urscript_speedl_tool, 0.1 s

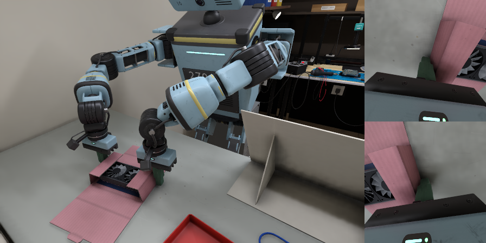R -294 481 583, -2 100 -1, -92 -1 39, 0. L -90 483 499, 1 100 0, -91 0 40, 0. Base. Camera 497, -2 48 88, 100 4 0

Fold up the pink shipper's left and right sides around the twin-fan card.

speedl(in_tool([0.000, 0.000, 0.000, 0.00, 0.00, 0.00]), a=5) # right
rq_move(255) # right
speedl(in_tool([0.000, 0.000, 0.000, 0.00, 0.00, 0.00]), a=5) # left
rq_move(254) # left
set_base([-0.033, -0.016, 0.01])
